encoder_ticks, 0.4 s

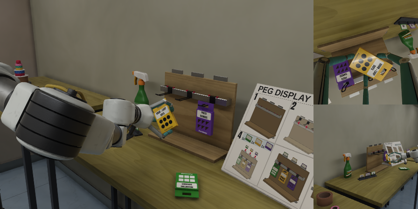R joints 78 86 -108 129 -20 -30 60, 598 -281 142, 90 25 -36, 9 69 72, 78, tips 0 -45 199, 40 23 200, -39 23 200. Torso joints 400. Base. Camera -67 -1004 485, 63 73 -27, 76 -65 1
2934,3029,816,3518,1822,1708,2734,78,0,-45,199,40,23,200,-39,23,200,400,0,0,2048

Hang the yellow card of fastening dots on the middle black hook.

2922,2978,766,3478,1594,1582,3130,63,0,-41,199,32,19,199,-32,19,199,400,0,0,2048
